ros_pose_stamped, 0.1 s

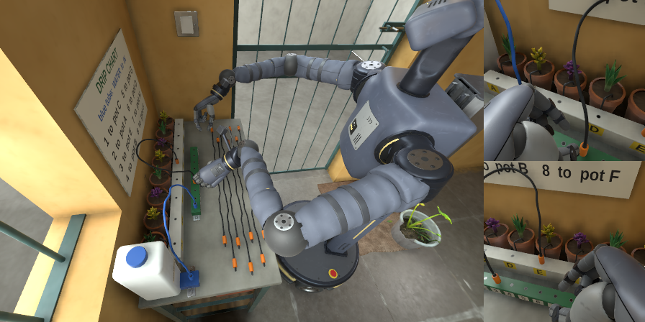R 663 -86 157, -15 56 -82, 97 26 0, 8, tips 15 30 124, 15 64 125, 6 43 74, -10 40 66, -21 39 60. L 634 120 107, 53 -31 -79, -51 -86 -1, 9, tips 15 -30 124, 15 -64 125, 7 -43 73, -10 -40 66, -22 -40 58. Base. Camera 445 585 751, 5 -66 -75, -99 -14 6
right_pose: {position: {x: 0.6632, y: -0.0862, z: 0.1573}, orientation: {x: -0.580, y: -0.756, z: -0.186, w: 0.239}}
right_gripper: {position: 0.0084}
right_thumb: {thumb_x: 0.0150, thumb_y: 0.0302, thumb_z: 0.1244}
right_index: {index_x: 0.0155, index_y: 0.0638, index_z: 0.1253}
right_middle: {middle_x: 0.0064, middle_y: 0.0434, middle_z: 0.0743}
right_ring: {ring_x: -0.0101, ring_y: 0.0400, ring_z: 0.0663}
right_little: {little_x: -0.0213, little_y: 0.0392, little_z: 0.0597}
left_pose: {position: {x: 0.6335, y: 0.1204, z: 0.1067}, orientation: {x: 0.910, y: -0.254, z: 0.317, w: 0.083}}
left_gripper: {position: 0.0089}
left_thumb: {thumb_x: 0.0149, thumb_y: -0.0298, thumb_z: 0.1243}
left_index: {index_x: 0.0153, index_y: -0.0639, index_z: 0.1252}
left_middle: {middle_x: 0.0066, middle_y: -0.0434, middle_z: 0.0727}
left_ring: {ring_x: -0.0101, ring_y: -0.0403, ring_z: 0.0661}
left_little: {little_x: -0.0217, little_y: -0.0395, little_z: 0.0585}
base: {forward: 0.0000, left: 0.0000, turn_left: 0.000}

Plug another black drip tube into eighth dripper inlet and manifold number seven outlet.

right_pose: {position: {x: 0.6651, y: -0.1078, z: 0.1569}, orientation: {x: -0.588, y: -0.774, z: -0.144, w: 0.185}}
right_gripper: {position: 0.0085}
right_thumb: {thumb_x: 0.0150, thumb_y: 0.0304, thumb_z: 0.1244}
right_index: {index_x: 0.0156, index_y: 0.0640, index_z: 0.1255}
right_middle: {middle_x: 0.0064, middle_y: 0.0439, middle_z: 0.0741}
right_ring: {ring_x: -0.0102, ring_y: 0.0400, ring_z: 0.0657}
right_little: {little_x: -0.0210, little_y: 0.0393, little_z: 0.0598}
left_pose: {position: {x: 0.6173, y: 0.1312, z: 0.1314}, orientation: {x: 0.919, y: -0.286, z: 0.267, w: 0.055}}
left_gripper: {position: 0.0084}
left_thumb: {thumb_x: 0.0151, thumb_y: -0.0301, thumb_z: 0.1243}
left_index: {index_x: 0.0153, index_y: -0.0638, index_z: 0.1251}
left_middle: {middle_x: 0.0066, middle_y: -0.0435, middle_z: 0.0733}
left_ring: {ring_x: -0.0101, ring_y: -0.0403, ring_z: 0.0664}
left_little: {little_x: -0.0214, little_y: -0.0396, little_z: 0.0587}
base: {forward: 0.0001, left: 0.0000, turn_left: 0.000}
